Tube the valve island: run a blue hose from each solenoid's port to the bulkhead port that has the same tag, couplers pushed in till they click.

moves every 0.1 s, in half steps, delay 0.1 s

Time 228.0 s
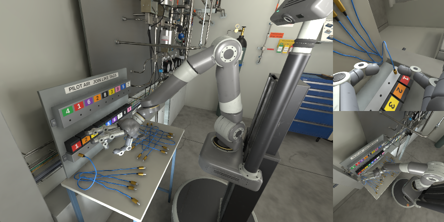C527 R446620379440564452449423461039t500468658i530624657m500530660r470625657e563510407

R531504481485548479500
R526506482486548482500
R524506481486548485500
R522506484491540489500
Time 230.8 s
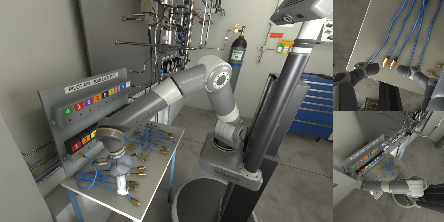C527 R465645361513599509489492599039t500468658i530624657m500530660r470625657e540528378

hold
hold
hold
R499510502t500506500m500495500
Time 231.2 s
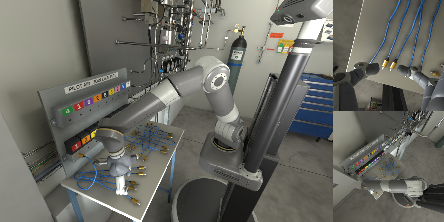C527 R465647362514599508493493600039t500468658i530624657m500530660r470625657e539529378

R499520502
R499526502499502502500m500495500
R499528502t500503500m500495500
R499526502t500502500m500495500
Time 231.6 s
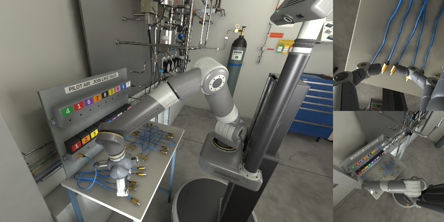C527 R465651362513599507494494600029t500473658i530624657m500525660r470625657e537530377

R500524500t500502500m500495500
R500518500t500503499m500495500
R500510500t500504499m500495500
R502506501t500504500m500496501
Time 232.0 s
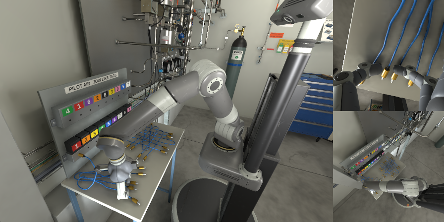C527 R465656362513599507494493600021t500475658i530624657m500519659r470625657e536532376

R502504501t500504500m500496501
Rt500504500m500495500
Rt500504500m500495500
Rt500504500m500495500
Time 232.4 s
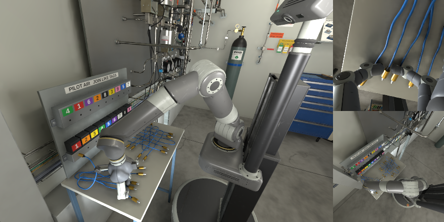C527 R465656362513599507494494600012t500479658i530624657m500514660r470625657e535532376

Rt500504500m500495500
Rt500505500m500495500
Rt500505500m500495500
R500496500t500500499m500498500
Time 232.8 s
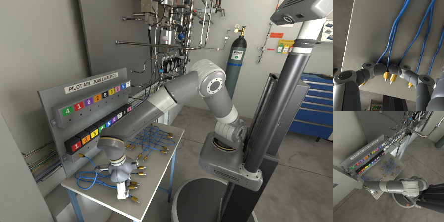C527 R465656362513599507494494600003t500483658i530624657m500509660r470625657e535532376

R500492500t500503498i500498502m500495497r500498502
R500486500t500503498i500495505m500494497r500494505
R500478500t500504498i500493506m500494497r500493506
R500472500t500505498i500492506r500492506
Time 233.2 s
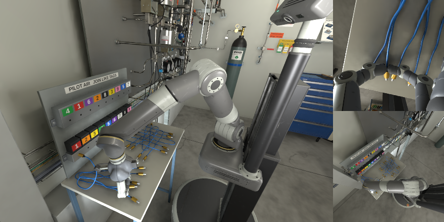C527 R465654362513599507494494600000t500484658i530622659m500507660r470622659e536531377

R500472500i500492506m500493496r500492506
R500482500i500492506r500492506
Ri500492505r500492505
R500500500i500492505r500492505
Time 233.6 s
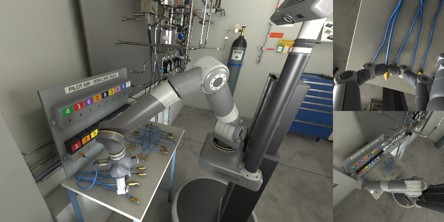C527 R465649362513599507494494600000t500484658i530613667m500507660r470613666e538529378

Ri500492505r500492505
R500496500i500492505r500492505
R500482500502498501500i500492505r500492505
R500464500504494505500i500494503r500492504
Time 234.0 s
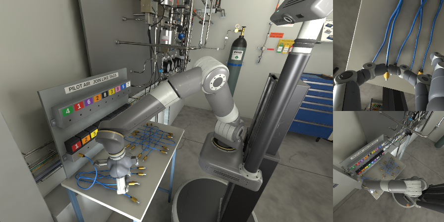C527 R465648362513599507494493600000t500484658i530603673m500507660r470603672e538529378

R499448502506486512500
R496442505509476519500
R493446510508468526500t500505497i500497501r500497501
R489454512508462530500i500497501m500493496
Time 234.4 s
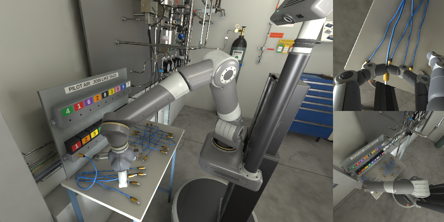C527 R464637363500599513481487597000t500485658i530598675m500507660r470597675e545524380

R488464516506460532500i500497501
R487472518504460532500t500506497m500491495
R488476516502458531500m500490494
R490478517502458531500t500507496m500488493
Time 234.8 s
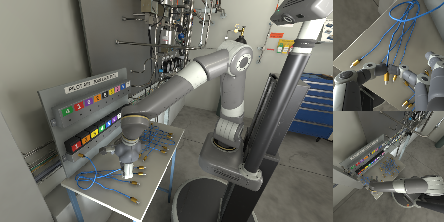C527 R460629367469594511454475585000t500485658i530595676m500507660r470595676e561514390

R491482516503458530500t500508496m500487492
R492486514502456528500t500509495m500486491
R492490511503456527500
R493494510504456525500
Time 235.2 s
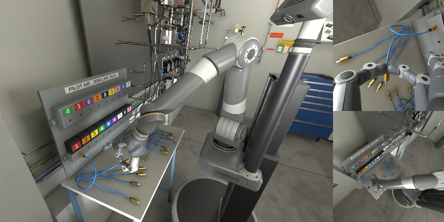C527 R458626369450586501437463568000t500485658i530595676m500507660r470595676e567510397

R495498506504456525500
R497500508504456525500
R498504506507454525500
R496506502508456526500
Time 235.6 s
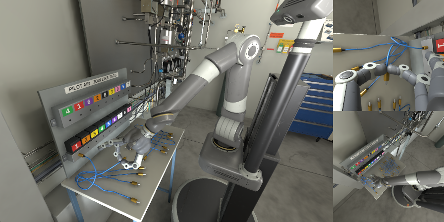C527 R457625371437576484426447542000t500485658i530595676m500507660r470595676e571508404

R495508504508456526500
R492506504511456525500e484506488
R486504509512456524500e476508482
R485504507514456525500
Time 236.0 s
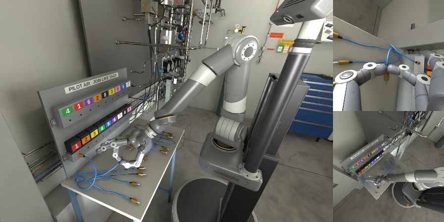C527 R455627371431565467429431511000t500485658i530595676m500507660r470595676e570509403

R482502511512458528500
R478500513509460529500
R474500516508460530500
R470500518505460534500
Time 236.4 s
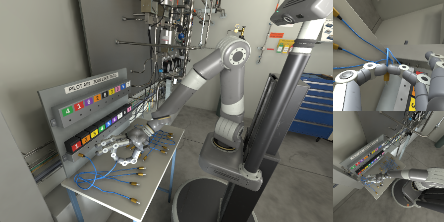C527 R451627373432554451446418484000t500485658i530595676m500507660r470595676e561512398

R465500521500460534500
R458500524495462534500
R447500525490464530500
R438500531487466525500e386570528
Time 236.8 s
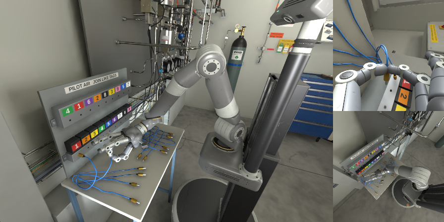C527 R441626378439535429479407472000t500485658i530595676m500507660r470595676e535524397

R436502533490474517500e408566531
R440504528493484510500e434550529
R454500519496494505500
R468500514t500507496m500488492
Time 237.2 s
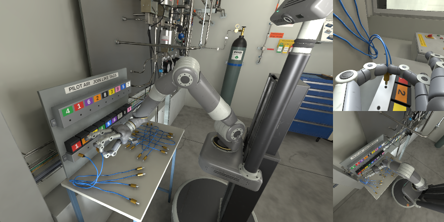C527 R429627384447527420490404474000t500485658i530595676m500507660r470595676e522534402

R484498505t500505498i500499500m500492495r500499501
Rt500504498m500493496
hold
Ri500501500
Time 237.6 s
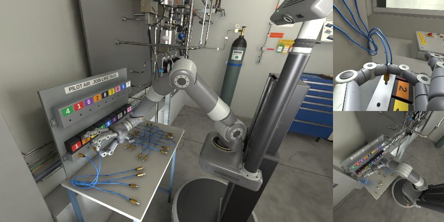C527 R426627385447527420491404474000t500485658i530593676m500507660r470594677e519536404

R498500499
R494502498
R489502495
R486502492
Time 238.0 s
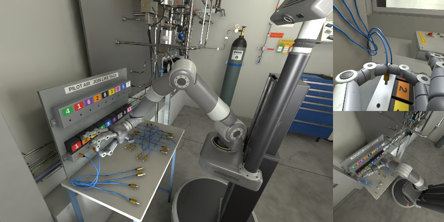C527 R425627384446527420491404474000t500485658i530595676m500507660r470594677e519536404

R486502492
R487502498
R487502501
R489502502
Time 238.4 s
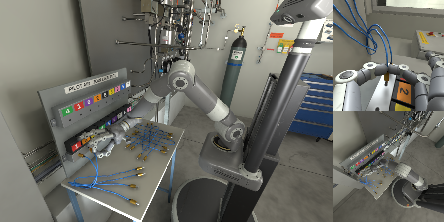C527 R422628383446527420491404474000t500485658i530595676m500507660r470594677e518538403

R490500500
R495498504
R500498507
R502496511
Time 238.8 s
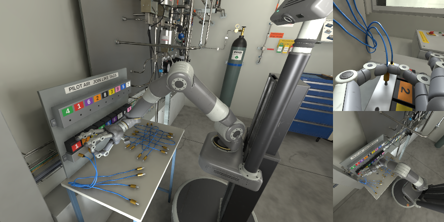C527 R421628384447527420491404474000t500485658i530595676m500507660r470594677e517539404

R505494514t500505497m500491494r500501499
R504496515t500504498i500499500m500493495
R503496517t500506497m500491495
R501496513t500507496m500489494
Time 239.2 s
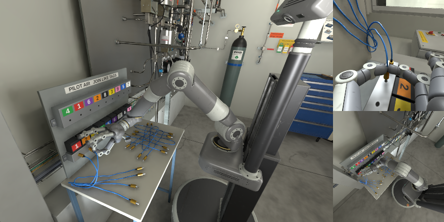C527 R422627386447527420491404474000t500485658i530594676m500507661r470594676e517538405

R500496510t500508496i500501500m500488493
Rt500509495m500486492
Rt500510494m500485490
Rt500511494m500484490
hold
R497498508t500513492i500501500m500481487r500501500
R495500511t500517489i500501499m500474481
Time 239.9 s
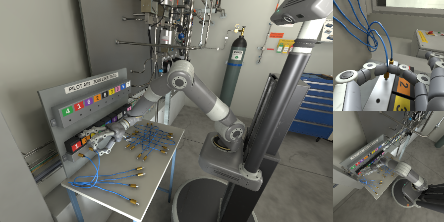C527 R422627387447527420491404474000t500485659i530595676m500507661r470595676e517538406

R491500513t500518488m500473480
R488498513i500499500r500499500
R487498515t500518488m500473479
R480498517e491510499
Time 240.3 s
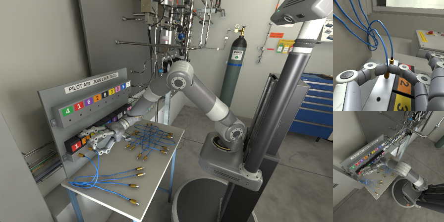C527 R421627387447527419491404474000t500485659i530595676m500507662r470595676e516538406

R473498520
R475498521502504501500
R477496521
R485496517
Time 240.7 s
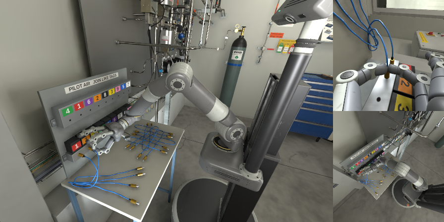C527 R421627388449527419491404474000t500486659i530595676m500507662r470594676e515540406

R492496511
R500498507
R502498504
R501498506
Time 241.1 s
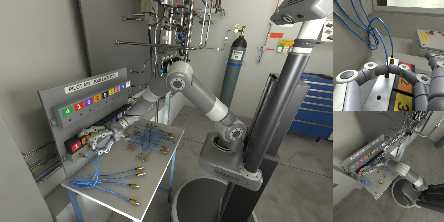C527 R420627388447527420491404474000t500486659i530595676m500507662r470594676e516539406

hold
hold
R500498503t500515489i500503499m500476481r500503499
Rt500503495i500514493m500493491r500513494
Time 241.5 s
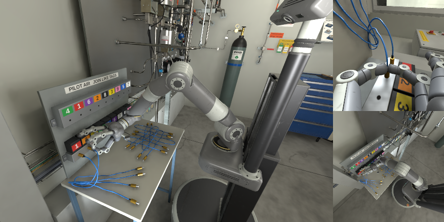C527 R420627388447527420491404474000t500486659i530595676m500507662r470595676e516539406

Rt500489498i500522488m500514497r500525485
R502498504t500483500i500521487m500522498
R512494511t500481502i500516489m500524500r500516489
R526490519504498498500t500488502i500510492m500514502r500510492
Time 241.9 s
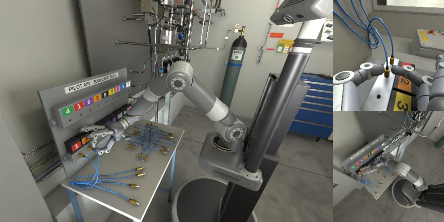C527 R421627389447527420491404474021t500476658i530616664m500521659r470617663e516539406

R547480524512494494500t500495501i500507494m500505501
R564474524519492487500t500499499i500504496
R575468516528490478500t500501499m500499500r500502498e571444470
R576468508533494472500r500503497e584442460
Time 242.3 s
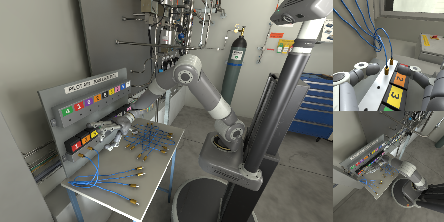C527 R432623394452539421485408463038t500468658i530624658m500530660r470622659e523532405

R559478501524514471500
R537492500514536473500
R518504499505546479500
R507508498498548486500
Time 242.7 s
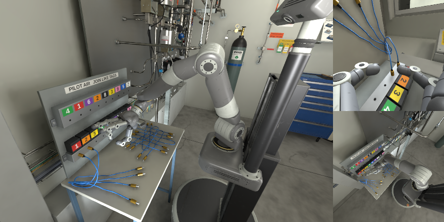C527 R443619394451559436461420455037t500469658i530625657m500529660r470622659e542520398

R498512499494550491500e552480486
R497512498493552492500e548484485
R499514494493552492500
R502514494493552492500
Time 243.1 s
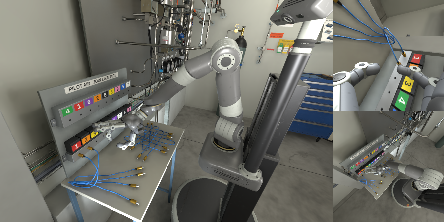C527 R443622394434561455442422479037t500469658i530625657m500529660r470622659e554515395

R506512492493552492500
R511510488494552491500
R519510484493552485500e547492487
R525510479492550484500e542494486
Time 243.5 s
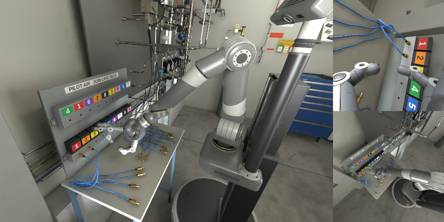C527 R445625393426565482433427513037t500469658i530625657m500529660r470622659e566511393

R532508476491548481500e537494497
R538506476487546478500e529492508
R544504473485544477500e519490524
R547506470484542474500e512492528
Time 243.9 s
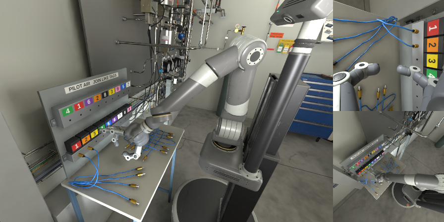C527 R452627389433574499432439540037t500469658i530625657m500529660r470622659e572510394

R548508471484542474500e504496518
R544510473484542474500e499500504
R541512478484544474500
R535516479487544473500
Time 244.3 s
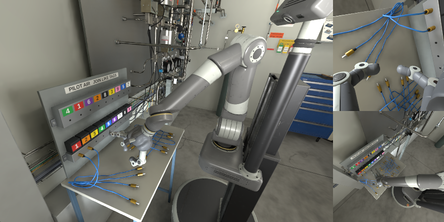C527 R463629383450586508440458568037t500469658i530625657m500529660r470622659e573509397

R530522482490542470500
R522526487492540470500
R516530492494538468500
R512534494494536468500
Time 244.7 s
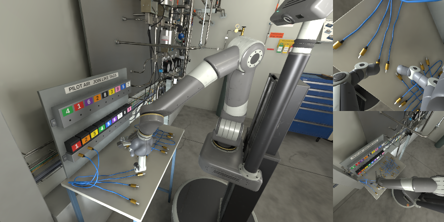C527 R470635380473595514459475588037t500469658i530625657m500529660r470622659e569512390

R506540495494530474500
R504542495493522480500
R501540496495514486500
R497532500498508493500
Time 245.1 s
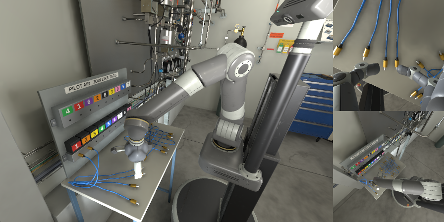C527 R472645379495599513475486596037t500469658i530625657m500529660r470622659e555519380

R498518499
hold
hold
hold
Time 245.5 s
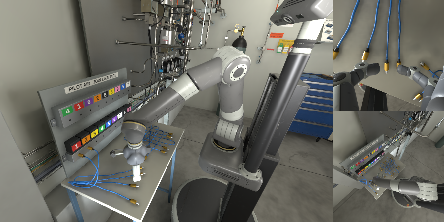C527 R472647378497599513476487596037t500469658i530625657m500529660r470622659e554520379

R499510502496500499500t500504500m500496500r500503497
R499520502494500498500t500505500m500495500
R499524502492500497500m500495500
R500524500491498499500t500504500m500495500r500503497
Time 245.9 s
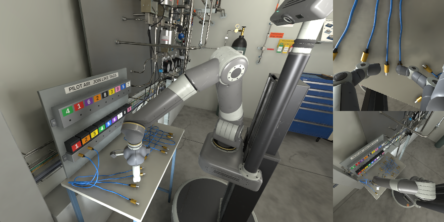C527 R472651378498600509476491597029t500473658i530625657m500525660r470622660e551521380

R500526503m500495500
R500524500t500503500m500495500
R500518500t500503500m500495500
R500510500t500504500m500495500
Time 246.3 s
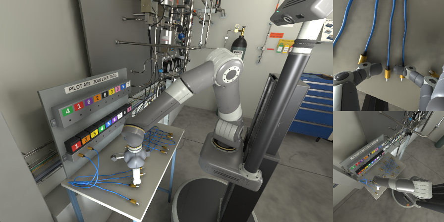C527 R472655378498600507475493597022t500475658i530625657m500520660r470621660e549522380

R500504500t500504500m500495500
Rt500504499m500495500
Rt500504499m500495500
Rt500504499m500495500
